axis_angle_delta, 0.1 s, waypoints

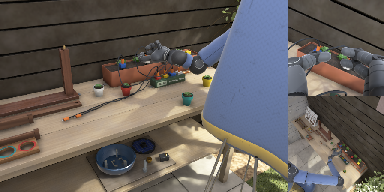R 852 -421 212, 98 -15 -15, -10 -95 31, 23, tips 0 -23 159, 15 22 160, -15 22 160. Base. Camera -83 630 687, 59 -66 -47, -74 -67 2

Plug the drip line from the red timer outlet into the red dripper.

position: 0.1 3.6 0.5; rotation: -0.81 0.55 0.21 12.8; gripper: 2.3; thumb: 0.0 0.0 0.0; index: 0.0 0.0 0.0; middle: 0.0 0.0 0.0
base: 0.0 0.0 0.0
